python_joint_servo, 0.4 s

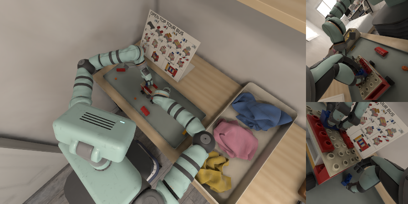R joints 101 23 -83 91 75 -82 103, 533 110 53, 0 0 -100, 94 34 0, 40, tips 13 13 104, 20 66 105, 5 66 105. L joints 64 73 -38 101 143 -92 -27, 495 227 123, -1 -2 -100, 7 100 -2, 11, tips 13 -28 104, 20 -52 105, 5 -51 105. Torso joints 154. Base. Camera 227 -146 897, 24 31 -92, 72 -69 -4
right.servo_j([1.766, 0.400, -1.448, 1.583, 1.307, -1.438, 1.796])
right.gripper.move(0.040)
right.move_thumb(0.013, 0.013, 0.104)
right.move_index(0.020, 0.066, 0.105)
right.move_middle(0.005, 0.066, 0.105)
left.servo_j([1.109, 1.268, -0.656, 1.761, 2.501, -1.612, -0.476])
left.gripper.move(0.011)
left.move_thumb(0.013, -0.028, 0.104)
left.move_index(0.020, -0.052, 0.105)
left.move_middle(0.005, -0.051, 0.105)
torso.move(0.154)
base.move(0.000, 0.000, 0.000)

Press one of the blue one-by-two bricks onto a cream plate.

right.servo_j([1.751, 0.391, -1.455, 1.575, 1.285, -1.429, 1.796])
right.gripper.move(0.041)
right.move_thumb(0.013, 0.012, 0.105)
right.move_index(0.021, 0.067, 0.105)
right.move_middle(0.005, 0.067, 0.105)
left.servo_j([1.103, 1.265, -0.657, 1.759, 2.497, -1.610, -0.480])
left.gripper.move(0.000)
left.move_thumb(0.013, -0.042, 0.099)
left.move_index(0.019, -0.046, 0.103)
left.move_middle(0.005, -0.044, 0.102)
